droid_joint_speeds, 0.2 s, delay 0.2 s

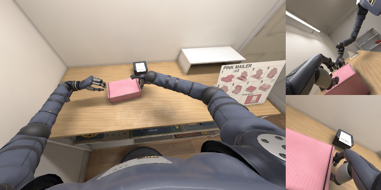R joints 55 31 -72 91 30 -63 73, 610 -83 845, 2 21 -98, 100 -8 0, 26, tips 15 27 124, 24 68 125, 6 67 125, -10 41 66, -21 39 60. L joints 44 32 -37 48 -44 88 81, 574 178 918, 1 -79 -62, -1 62 -79, 22, tips 15 -28 124, 23 -65 125, 6 -65 125, -10 -41 66, -21 -39 59. Torso joints 711. Base. Head -10 55. Camera 122 -13 1412, 57 -10 -81, -18 -98 0

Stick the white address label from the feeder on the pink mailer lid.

[-0.03, 0.13, 0.04, 0.35, -0.67, -0.09, 0.23, 0.73, 0.000, 0.000, 0.000, 0.000, 0.000, 0.000, 0.000, 0.000, 0.000, 0.000, 0.000, 0.000, 0.000, 0.000, 0.000, 0.02, -0.01, 0.00, -0.06, 0.00, 0.03, -0.02, 0.77, 0.000, 0.000, 0.000, 0.000, 0.000, 0.000, 0.000, 0.000, 0.000, 0.000, 0.000, 0.000, 0.000, 0.000, 0.000, 0.000, 0.000, 0.000, 0.00, 0.00, 0.00]
